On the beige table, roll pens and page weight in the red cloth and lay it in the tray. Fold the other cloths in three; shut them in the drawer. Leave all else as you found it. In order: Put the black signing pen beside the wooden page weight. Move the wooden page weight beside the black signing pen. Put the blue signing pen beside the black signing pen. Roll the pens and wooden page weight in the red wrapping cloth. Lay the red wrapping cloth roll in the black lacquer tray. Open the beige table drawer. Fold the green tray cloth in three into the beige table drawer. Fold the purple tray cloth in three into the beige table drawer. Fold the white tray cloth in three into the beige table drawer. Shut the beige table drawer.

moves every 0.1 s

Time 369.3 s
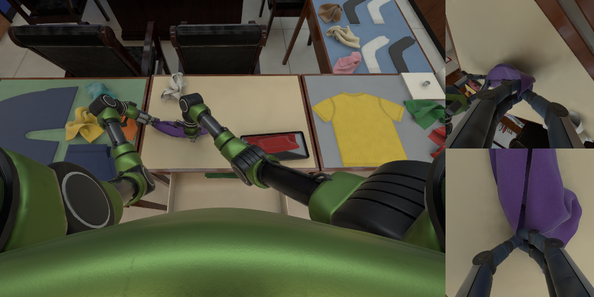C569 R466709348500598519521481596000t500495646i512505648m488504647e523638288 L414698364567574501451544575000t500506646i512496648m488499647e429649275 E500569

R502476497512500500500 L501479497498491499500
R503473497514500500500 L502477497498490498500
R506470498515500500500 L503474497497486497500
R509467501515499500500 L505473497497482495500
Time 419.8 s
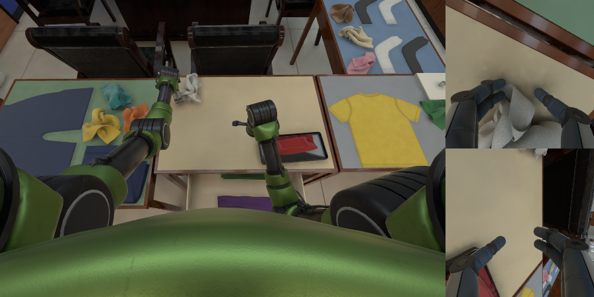C569 R530674353500570572499428570046t500468646i512531647m488531647e555655249 L436712410500600500466500594045t500532645i512469647m488469647e444630311 E500569

L501501497t500500501i500501500m500501500
L501501496t500496499i500503499m500505499
L501501496t500493498i500506499m500507499
L501501496t500488497i500510498m500511498
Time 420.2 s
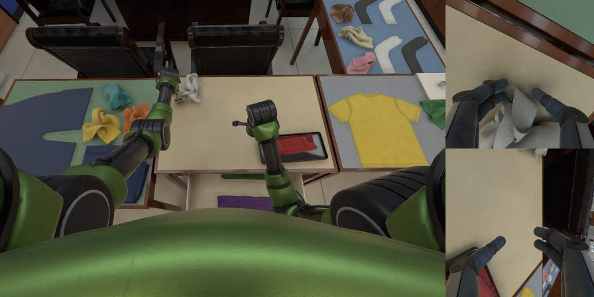C569 R530674353500570572499428570046t500468646i512531647m488531647e554655249 L436712410500600500466500594036t500526644i512474646m488473646e444630310 E500569

L501500496t500489497i500509498m500510498
L501500496t500492498i500508499m500509499
L502499496t500496500i500504500m500505500
L502499496t500495500i500505500m500505500
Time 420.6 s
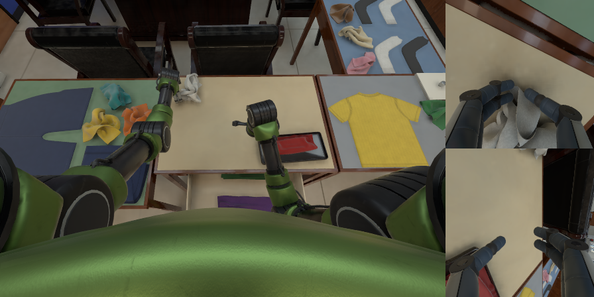C569 R530674353500570572499428570046t500468646i512531647m488531647e555655249 L437712408500600500466500594015t500515642i512483644m488484644e444631309 E500569

L502499496t500495499i500505499m500505499
L501499496t500495499i500506499m500505499
L501499496t500496499m500505499
L501499496t500496500i500504500m500504500
